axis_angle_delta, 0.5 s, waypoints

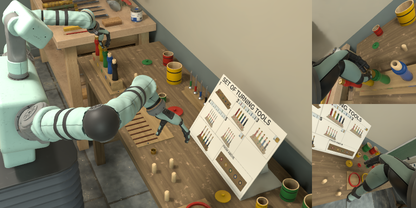R 463 -324 264, 0 0 -100, 78 -63 0, 81, tips 13 -10 103, 18 89 104, 3 90 105. L 503 545 179, 0 0 -100, -90 -43 0, 12, tips 13 -27 104, 19 -53 106, 5 -51 105. Base. Camera -11 -1263 1146, 33 74 -58, 91 -40 0

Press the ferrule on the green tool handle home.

right position: 0.1 0.2 0.0; thumb: 0.0 0.0 0.0
left position: 1.4 -1.7 3.0; rotation: -0.78 0.54 -0.32 0.1; gripper: 3.8; thumb: 0.0 1.2 0.0; index: 0.1 -1.1 -0.1; middle: 0.0 -1.7 0.1
base: 0.0 -0.1 0.0
